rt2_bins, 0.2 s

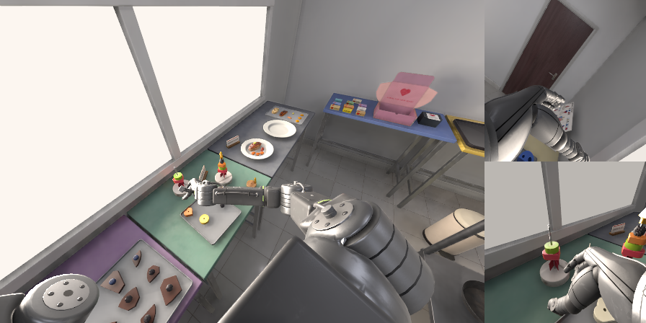R 605 -174 95, 47 49 -74, 72 -69 0, 33, tips 13 8 105, 13 70 105, 5 37 62, -8 34 56, -18 33 50. L 360 506 537, 68 70 -22, 72 -69 5, 81, tips 13 10 103, 18 -89 104, 3 -90 105, -11 -90 102, -24 -88 86. Base. Head -42 43. Camera 115 -56 690, 54 -49 -68, -68 -74 0

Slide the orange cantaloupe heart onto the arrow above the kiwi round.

0 99 138 118 131 126 143 152 128 128 128 128 128 128 128 128 128 128 128 128 128 128 128 128 128 128 128 128 128 0 128 128 128 128 128 128 128 128 128 128 128 128 128 128 128 128 128 128 128 128
